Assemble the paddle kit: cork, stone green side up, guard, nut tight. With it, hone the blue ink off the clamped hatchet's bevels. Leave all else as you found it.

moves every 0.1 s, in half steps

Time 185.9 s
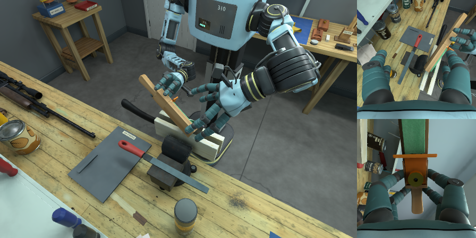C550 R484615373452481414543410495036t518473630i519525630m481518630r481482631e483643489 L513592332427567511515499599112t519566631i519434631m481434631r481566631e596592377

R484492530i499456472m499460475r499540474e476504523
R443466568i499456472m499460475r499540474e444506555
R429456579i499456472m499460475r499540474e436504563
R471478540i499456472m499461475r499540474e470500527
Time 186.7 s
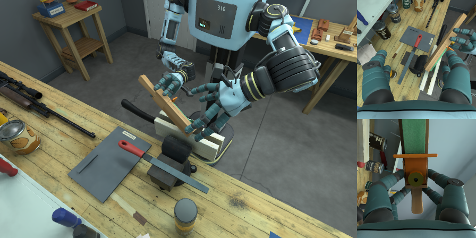C550 R484616373451481415543410495036t519473630i519525630m481518630r481482631e483643489 L512591332427567511515499599112t519566631i519434631m481434631r481566631e596592377

R485486526i499456472m499460475r499540474
R439460571i499456472m499460475r499540474
R426454582i499456472m499461475r499540474
R468478541i499456472m499461475r499540474
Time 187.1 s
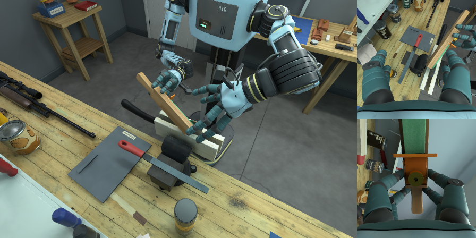C550 R479613378452482414543410495036t519473630i519525630m481518630r481482630e479644495 L513592332427567511515499599112t519566631i519434631m481434631r481566631e596592377

R527510487i499456472m499461475r499540474e509496482
R572536445i499456472m499461476r499540475e539492447
R584542435i499456472m499461476r499540475
R541518473i499456472m499461476r499540475
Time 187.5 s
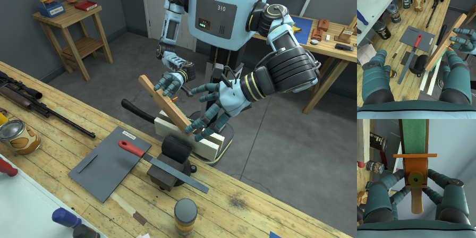C550 R484616373451482415543410495036t519473630i519525630m481518630r481482631e483643489 L512592332427567511515499599112t519566631i519434631m481434631r481566631e596592377

R485486526i499456472m499461475r499540474
R439462571i499456472m499461475r499540474
R425454580499498497500i499456472m499461476r499540475
R465478533496506499500i499456472m499461476r499540475
